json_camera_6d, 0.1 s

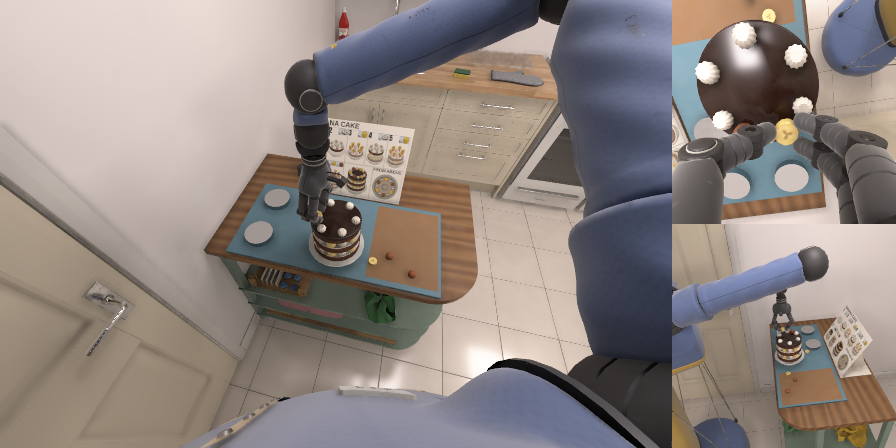R -52 -37 773, 0 62 78, -45 70 -56, 18, tips 0 -20 176, 15 20 178, -15 21 178. Base. Head -8 51. Camera 1636, 0 -62 -78
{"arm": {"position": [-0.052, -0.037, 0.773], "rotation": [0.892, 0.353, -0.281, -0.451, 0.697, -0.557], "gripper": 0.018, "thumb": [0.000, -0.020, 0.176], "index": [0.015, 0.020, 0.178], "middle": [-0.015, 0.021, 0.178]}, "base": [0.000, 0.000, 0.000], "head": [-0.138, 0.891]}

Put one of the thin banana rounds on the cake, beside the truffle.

{"arm": {"position": [-0.055, -0.037, 0.772], "rotation": [0.745, 0.522, -0.415, -0.667, 0.582, -0.466], "gripper": 0.004, "thumb": [0.000, -0.013, 0.173], "index": [0.015, 0.015, 0.176], "middle": [-0.015, 0.014, 0.176]}, "base": [0.000, 0.000, 0.000], "head": [-0.138, 0.891]}
